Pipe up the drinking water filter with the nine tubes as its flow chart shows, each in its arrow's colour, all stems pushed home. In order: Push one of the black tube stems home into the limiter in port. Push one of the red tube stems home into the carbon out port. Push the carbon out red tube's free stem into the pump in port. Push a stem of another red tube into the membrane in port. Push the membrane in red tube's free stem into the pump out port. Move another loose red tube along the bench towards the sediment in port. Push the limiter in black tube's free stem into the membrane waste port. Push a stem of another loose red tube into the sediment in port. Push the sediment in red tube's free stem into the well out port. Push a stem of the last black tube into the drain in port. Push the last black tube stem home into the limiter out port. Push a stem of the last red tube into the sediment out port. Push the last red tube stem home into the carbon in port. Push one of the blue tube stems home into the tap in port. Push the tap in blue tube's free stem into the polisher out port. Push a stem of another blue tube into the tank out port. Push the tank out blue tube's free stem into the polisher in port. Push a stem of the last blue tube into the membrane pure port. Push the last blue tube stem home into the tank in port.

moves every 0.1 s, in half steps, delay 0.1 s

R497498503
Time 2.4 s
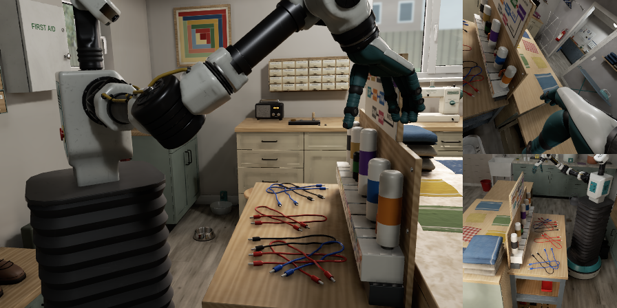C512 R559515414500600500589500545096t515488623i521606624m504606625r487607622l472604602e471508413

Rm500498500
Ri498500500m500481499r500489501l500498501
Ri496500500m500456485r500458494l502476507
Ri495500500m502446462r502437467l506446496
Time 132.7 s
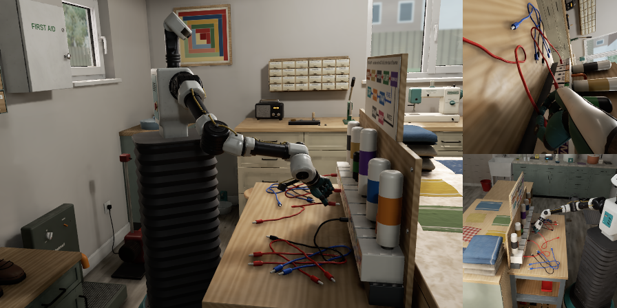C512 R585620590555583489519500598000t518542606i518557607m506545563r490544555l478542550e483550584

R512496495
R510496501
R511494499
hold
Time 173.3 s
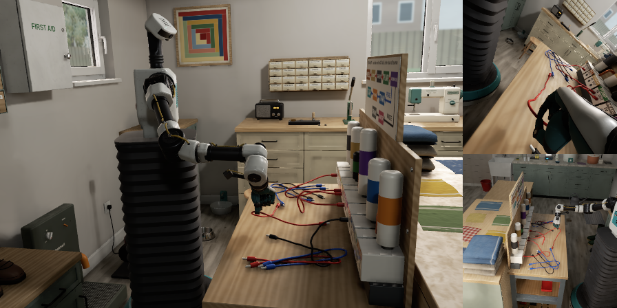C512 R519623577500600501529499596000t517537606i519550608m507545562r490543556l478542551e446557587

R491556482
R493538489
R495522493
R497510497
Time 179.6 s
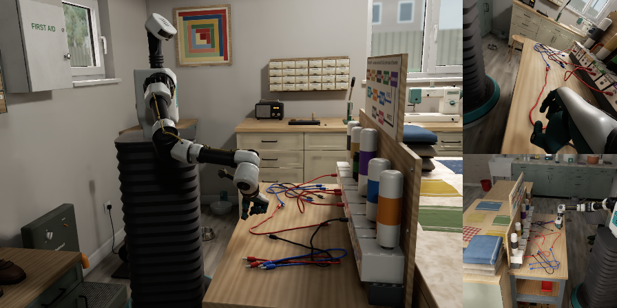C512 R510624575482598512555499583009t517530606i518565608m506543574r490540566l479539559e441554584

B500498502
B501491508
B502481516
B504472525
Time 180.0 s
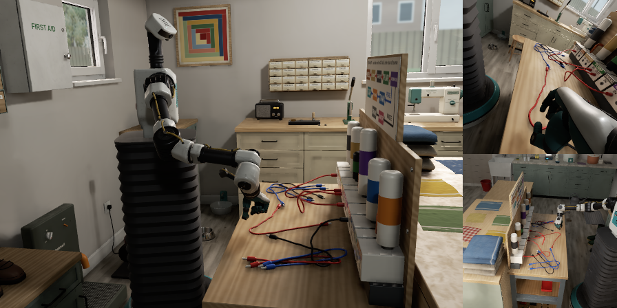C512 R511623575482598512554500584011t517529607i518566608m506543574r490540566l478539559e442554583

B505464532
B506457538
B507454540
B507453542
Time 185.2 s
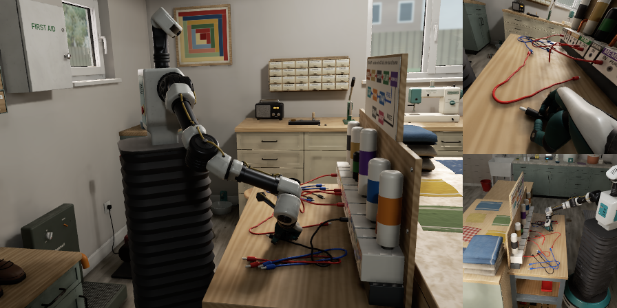C512 R534640560469592524558498582004t519533606i518561608m506543574r490540566l478539559e473556550

Rt499497500i501495500
R500498503i500495500
Ri500495500
R499498502t500504499i501496498r500500499
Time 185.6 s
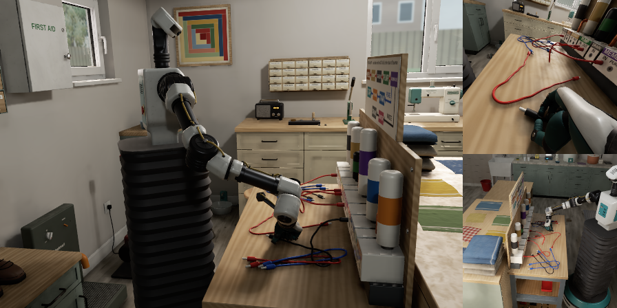C512 R534640561469592525558498582002t518533606i519555608m506543574r490540566l478539559e473556550

Rt501516493i503488491m500500497r500500497l501500498
Rt503525485i505480483
Rt502521488i504482486m500500497r500500497l501501497
Rt501516491i503485490m500500497r500500497
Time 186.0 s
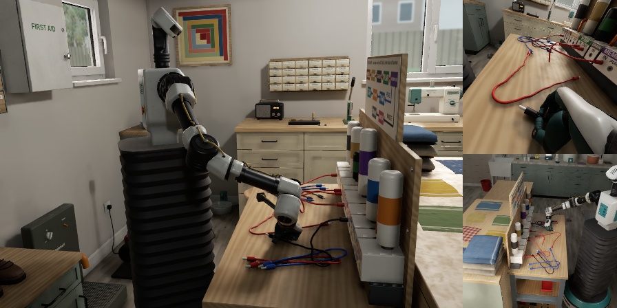C512 R534640560469592525558498581000t519537605i519552606m506543572r490540564l479539558e473556550

Rt501512494i503488493m500500497r500500497l501500498
Rt501511494m500500497r500500497l500500498
Rt501513493i503486492m500500497r500500497l500500498
Rt501512494i503488493m500500497l500500498
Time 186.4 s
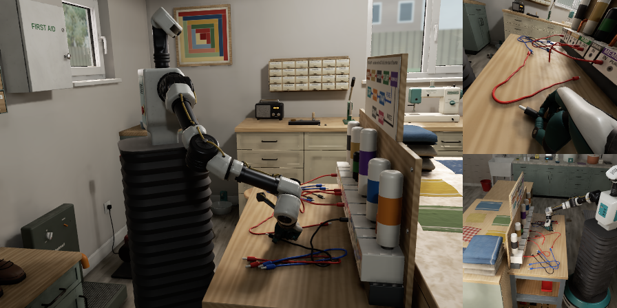C512 R534640560469592525558498581000t518537605i519552607m506544568r490540560l479540555e473556550

Rm500500497r500501497l500501498
Rt501515491i503485490m500500497l500501498
Rt502518489i504483487m500501498
R499488502t502520487i504480485m500501498r500501499l500501499
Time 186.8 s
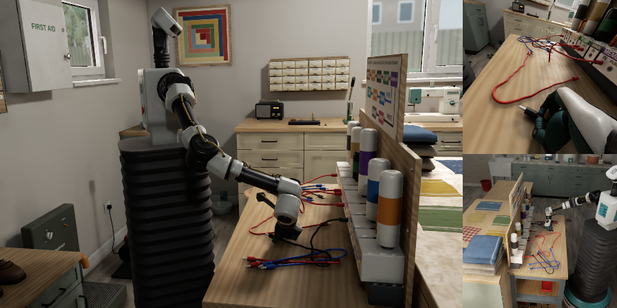C512 R534640560469592525558498582000t518537605i519552607m506544565r490540557l478541552e473556550

R500468503t502517491i504484489m500501498l500501499
R503446503496506505500t501512493i503487492r499501499l500501499
R510428503492516512500t501513493r499501499
R516428506489526525500r500502499
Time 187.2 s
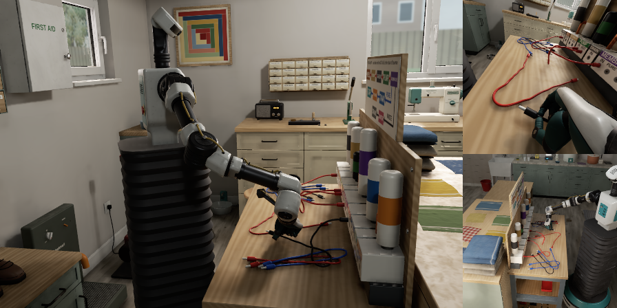C512 R535636560468592524559499581000t518537606i519552608m506545562r490541556l478542551e472552546

R525440508489536535500t501515492i503486490
R529454509489544541500t502517490i504483488m500500501r500501500
R532462509489548543500t501513493i503487491
R530466508491550542500
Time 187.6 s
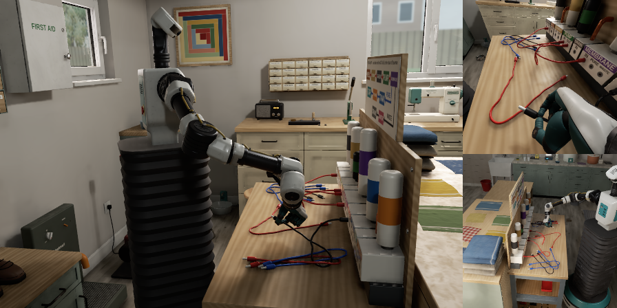C512 R538624561456586526573518566000t518537606i519552608m506545562r490543556l478542551e473544542

R530470508493552539500
R530472508493554533500
R532474509494558529500
R531476510493560520500
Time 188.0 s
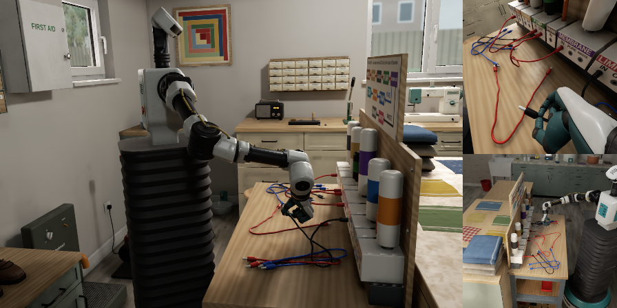C512 R544618563446574539583541538000t518537606i519552608m506545563r490543556l478542551e476545544

R532480509491564513500
R530484508487564510500
R530488508482564506500
R529490509479562500500
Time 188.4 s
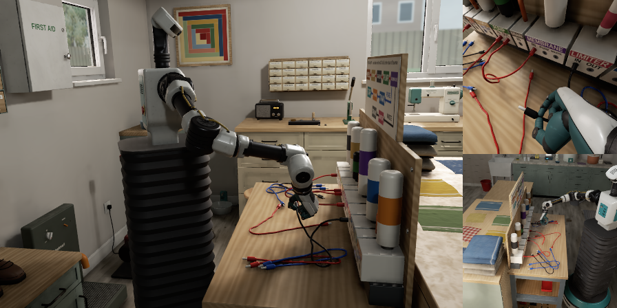C512 R551615565457571555586552501000t518537606i519552608m506545563r490543556l478542551e474539541

R529494512476560498500
R528498513477560496500
R529500512477562493500
R528502511479562490500t501515492i503486490
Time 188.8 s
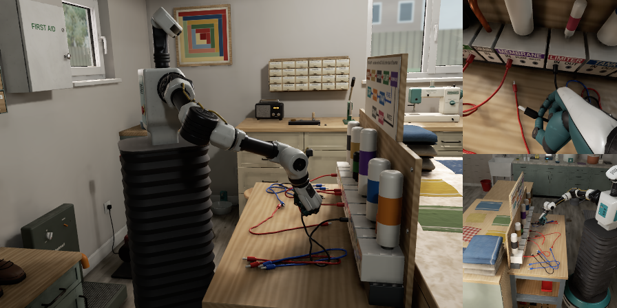C512 R557615566479580556578549461000t518537606i519552608m506545563r490543556l478542551e472533538

R531502510478564489500
R531504510478564489500t502517490i504483488
R532506512476562488500t502520488i504481486
R532508512476560488500t503522485i505479483
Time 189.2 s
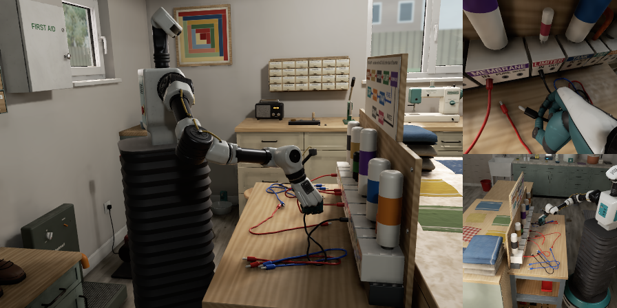C512 R564616567506588548557536426000t518537606i519552608m506545563r490543556l478542551e467551545

R532510512475560489500t503524483i506477481
R531510510475560489500t503526480i506475478
R529512512474558491500t504526480
R526510509474550494500t504526481
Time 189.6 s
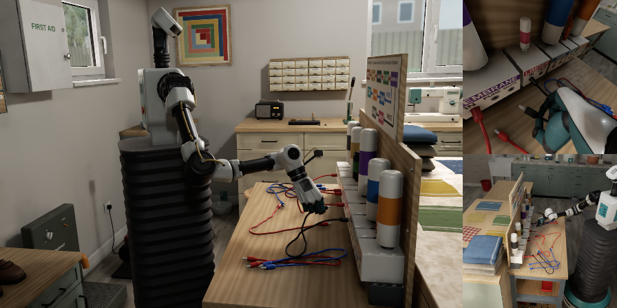C512 R571618568528592527526520406000t518537606i519552608m506545563r490543556l478542551e470575567

R523510509475544495500
R519506508478534495500
R513504506483526496500
R509502505488518498500t503523484i505477482m500500499
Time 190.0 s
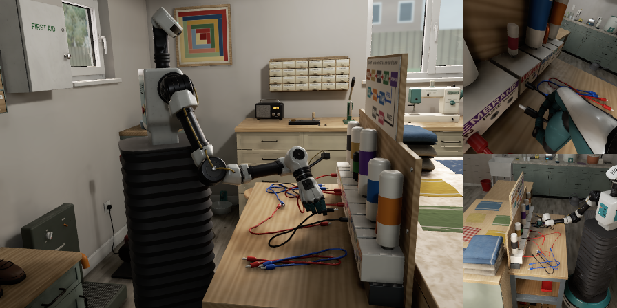C512 R576620569536593504497505400000t518538606i519552608m506545563r490543556l478542551e478582587

Rt502519488i504481486m500501498r500501498l500501499
Rt501515491i503484489
Rt501513493i503486491r500501499l500500499
Rm500500501l500499500
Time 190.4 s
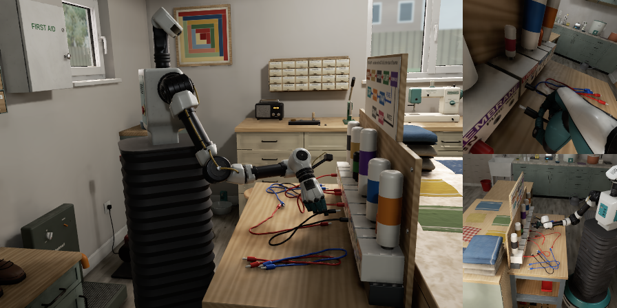C512 R578621569537593496490500401000t518537606i519552608m506546561r490544554l478543550e481583593

Rr500500501
Rl501499501
R498496499l501500501
hold
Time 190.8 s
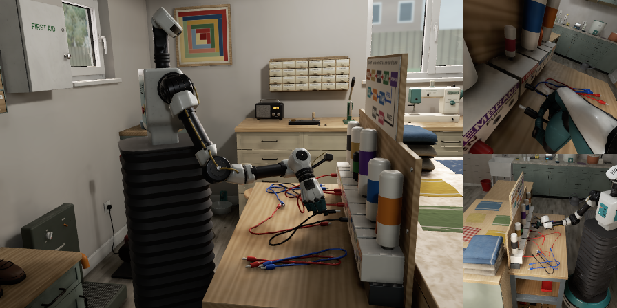C512 R578621569537593496490500401000t518537606i519552608m506546562r490544555l478542550e481583593

hold
hold
R503498500500502506500
R508498499501502514500
R517496499503502515500
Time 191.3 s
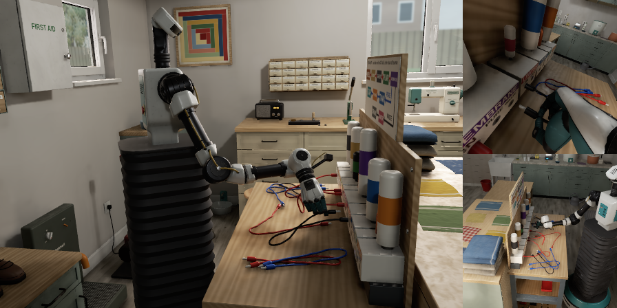C512 R578621569536593496489500401000t518537606i519552608m506546562r490544555l478542551e482582593

R521496500502502513500
R520496498
R514496499
R510496498
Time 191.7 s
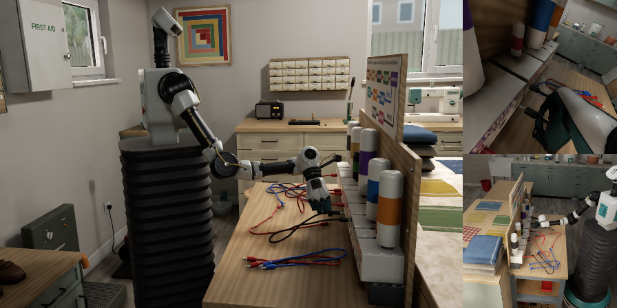C512 R581621568528596497488501401000t518537606i519552608m506546562r490544555l478542551e489579595

R510496498
R510496501
R507496501498500499500
R510494501500500494500t502517490i504484488
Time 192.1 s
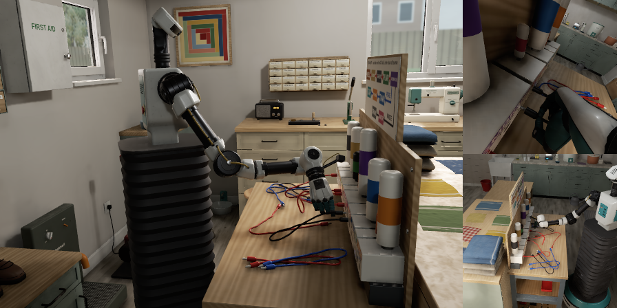C512 R583622568528596497488501401000t518537606i519552608m506546562r490544555l478542551e491578596

R514494499498500490500t502519488i504482486
R520492498498500490500t503522485i505479483
R521492500498500493500t503524483i505477481
R523490501500500494500t504526481i506476478
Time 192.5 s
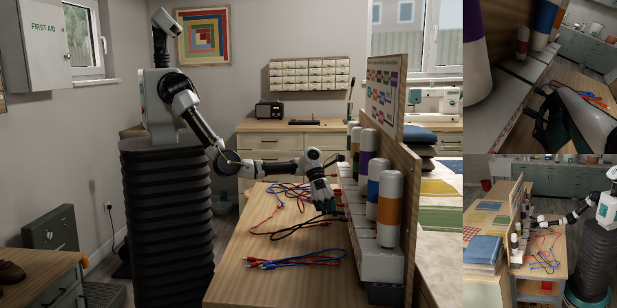C512 R585622568531595496488500401000t518537606i519552608m506546562r490544555l478542551e491578597

R526488501t504527480i506475477
R527486499
R530486499
hold
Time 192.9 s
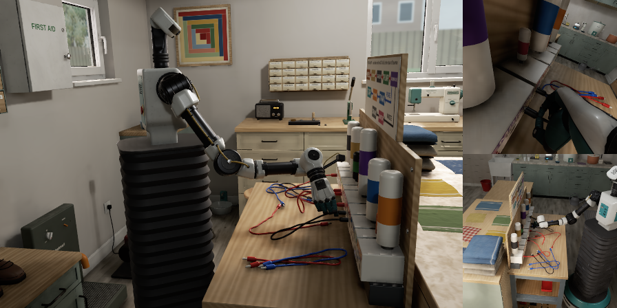C512 R586621568533594496488500401000t518538606i519552608m506546562r490544555l478542551e493577598

R518488500i507474477
R508492499
R500494497t504527479
R497494497
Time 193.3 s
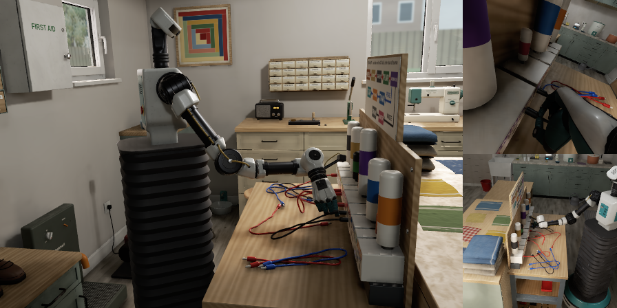C512 R587621568533594496488500401000t518538606i519552608m506546562r490544555l478542551e493577598

hold
hold
hold
Rt504524482i506477480m500499501r500499501l500500501
Rt502513492i503490491m500499504l501498504
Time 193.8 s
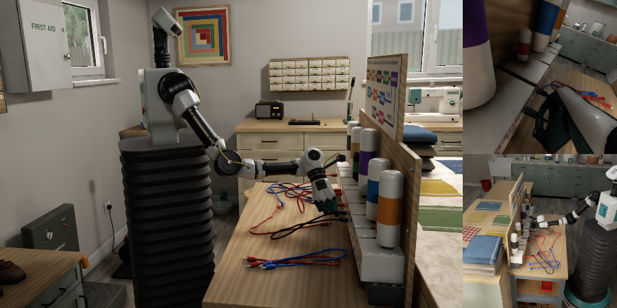C512 R586621568534594496488500401000t518538606i519552608m506546562r490544555l478542551e492578597

R498496499t500497500i499508498m500498509r500496506l501498506
Rt499490500i498514499m500499507r500497509l501498507
R498494499t499487502i498515500
Rt500489502i499509501m500500502
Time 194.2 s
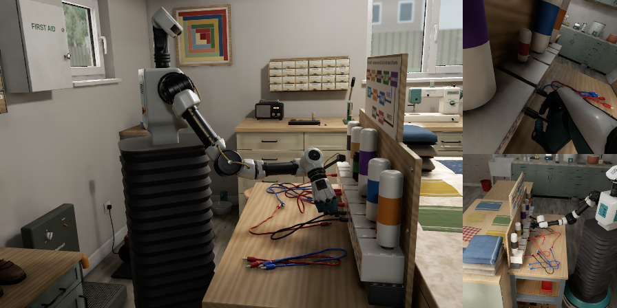C512 R586621567534594496488500401010t517529606i518565607m506544570r490540564l479539558e492578597

Rt500497500i500502500m500500504r500500502l500500501
Rt500501499i500499500
hold
R496496502
R496490502t500501500
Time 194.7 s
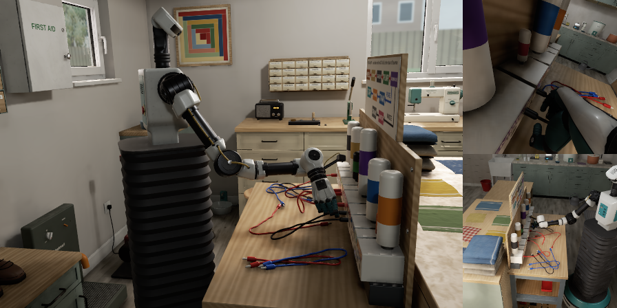C512 R586621567534594496488500401014t517526606i517567608m506544574r490540566l479539559e492578597

R496480502
R493470502
R493462502
R490462505500494500500
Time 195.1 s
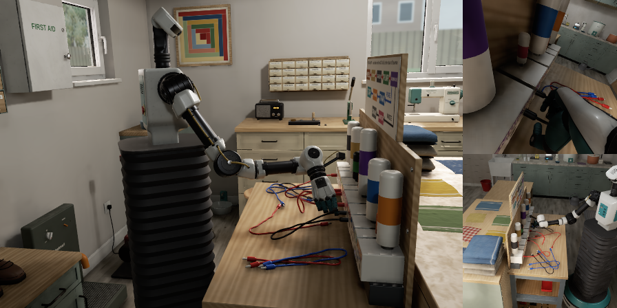C512 R586619568534594496488500401013t517527607i517567608m506544574r490540566l479539559e491578596

R487468510500484503500
R480480517500470506500
R478488523501454508500
R477494530501444511500
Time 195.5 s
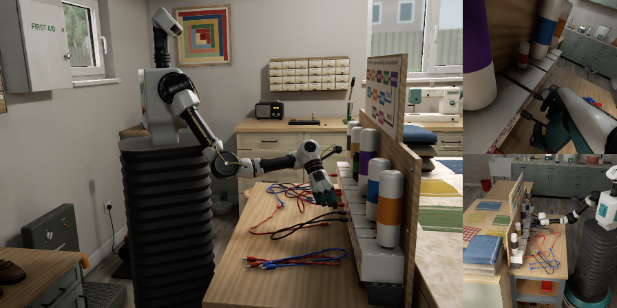C512 R584613569532595499497500400013t517527607i517567608m506544574r490540566l479539559e488579593

R476496532500436513500
R476498535497434513500
R476498535495434512500
R477500536494434513500
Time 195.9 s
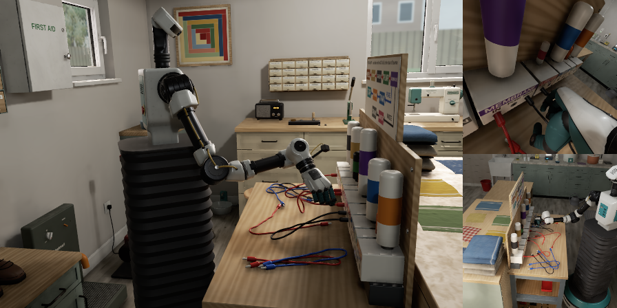C512 R579613575523597510536501407013t517527607i517567608m506544574r490540566l479539559e479581585

R477500536494432513500
R479502534492432512500
R479502534492432509500
R479502534491434508500
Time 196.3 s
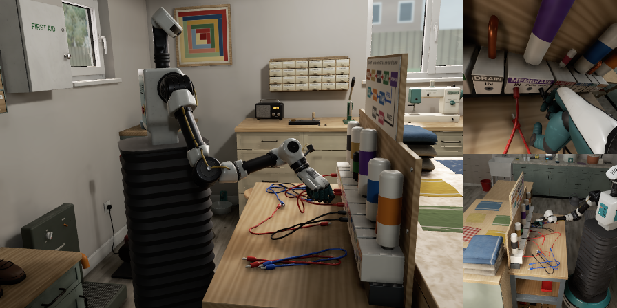C512 R575614582510599513572502431013t517527607i517567608m506544574r490540566l479539559e473580578

R479502534489434507500
R479504537489434507500
R479504537488432505500
R480502538488432505500
